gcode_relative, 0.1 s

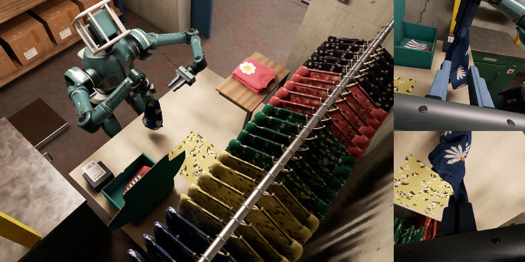R 408 -30 322, 13 22 -97, -80 60 3, 3. L 417 108 321, -10 -97 -24, -99 10 0, 26. Base. Camera 1166 -603 1501, -34 42 -84, 75 66 3

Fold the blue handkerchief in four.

T1 G91 G1 X-0.6 Y-0.9 Z-0.1 A0.0 B-1.1 C3.5 S5.5
T2 G91 G1 X-0.1 Y-1.7 Z2.2 A-0.3 B-0.1 C-1.1 S25.9
